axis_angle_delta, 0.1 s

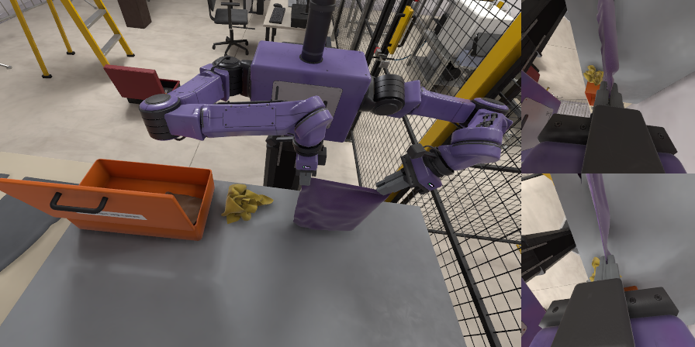R 350 27 1134, 1 14 -99, 100 0 1, 2. L 350 235 1147, 1 -53 -85, 100 0 1, 6. Base. Camera 764 -62 1657, -62 -5 -78, -14 99 4

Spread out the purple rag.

right position: 0.0 -0.1 0.0; rotation: -0.82 0.55 0.19 0.4; gripper: 0.0
left position: -0.1 0.0 -0.1; rotation: 0.84 0.44 -0.32 0.3; gripper: 0.4
